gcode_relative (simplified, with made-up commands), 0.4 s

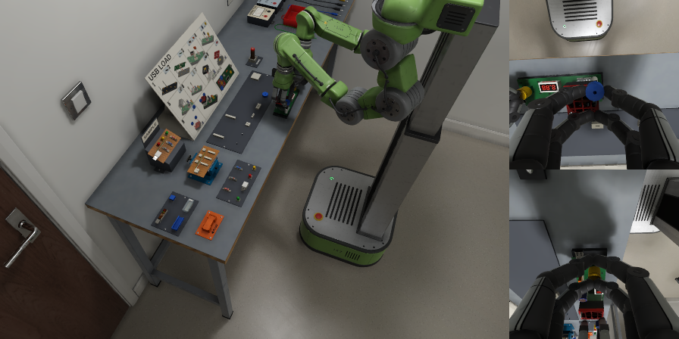R 387 -74 904, 1 35 -93, -100 0 -1, 0, tips 18 -7 146, 18 6 146, -18 5 145, -18 -8 145. L 394 71 931, 0 0 -100, 9 100 0, 19, tips 19 18 147, 18 -17 146, -18 -7 143, -18 7 142. Base. Camera 87 1127 1997, 22 -54 -81, -93 -37 -1

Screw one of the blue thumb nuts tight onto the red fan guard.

T2 G91 G1 X-7.7 Y-11.9 Z0.0 A-0.1 B0.0 C-46.2 S3.7
T2 M100 (index) 1.0 0.6 -0.4
